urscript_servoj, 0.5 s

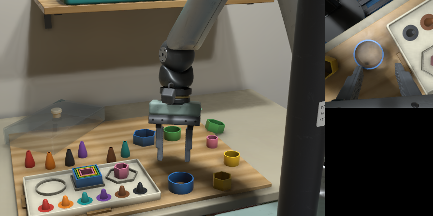R joints -20 18 3 129 13 42 39, 353 165 79, -18 10 -98, 45 89 0, 50. Torso joints 515. Base. Camera -519 507 537, 88 -32 -35, -34 -94 0
servoj([-0.3464, 0.3084, 0.0453, 2.2473, 0.2186, 0.7322, 0.6799])
rq_move(140)
set_torso([0.515])
set_base([0.000, 0.000, 0.0000])

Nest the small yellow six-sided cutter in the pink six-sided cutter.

servoj([-0.1274, 0.2910, 0.0094, 2.3796, 0.2677, 0.7984, 0.3377])
